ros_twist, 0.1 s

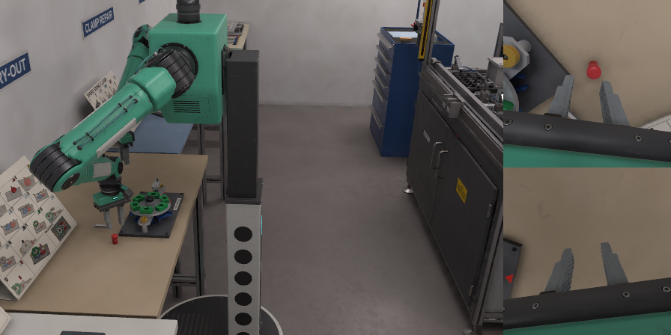R 385 -255 102, 0 0 -100, 56 -83 0, 35. L 299 191 73, 0 0 -100, 73 69 0, 34. Base. Camera -230 1693 1009, 4 -90 -43, -100 -5 1

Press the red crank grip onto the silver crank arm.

right_twist: {linear: {x: 0.000, y: 0.000, z: 0.000}, angular: {x: 0.00, y: 0.00, z: 0.00}}
right_gripper: {position: 0.035}
left_twist: {linear: {x: 0.011, y: 0.015, z: -0.042}, angular: {x: -0.01, y: 0.00, z: 0.08}}
left_gripper: {position: 0.034}
cmd_vel: {linear: {x: 0.000, y: 0.000}, angular: {z: 0.00}}
